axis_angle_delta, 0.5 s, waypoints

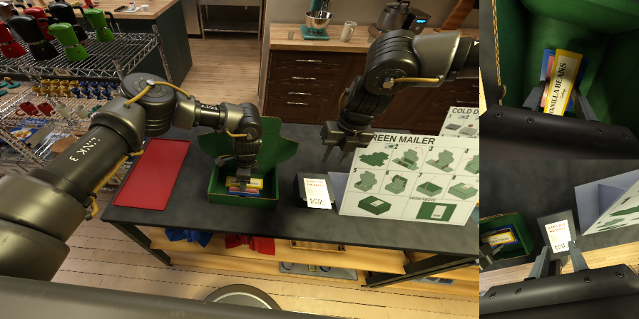R 521 -230 221, 0 0 -100, 0 -100 0, 35. L 528 30 45, -1 1 -100, 100 -1 -1, 52. Base. Camera 127 7 654, 64 6 -77, 10 -100 0

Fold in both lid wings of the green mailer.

right position: 0.0 0.0 0.0
left position: -0.1 0.5 4.9; rotation: -0.07 -0.13 -0.99 1.3
base: 0.0 0.0 0.0
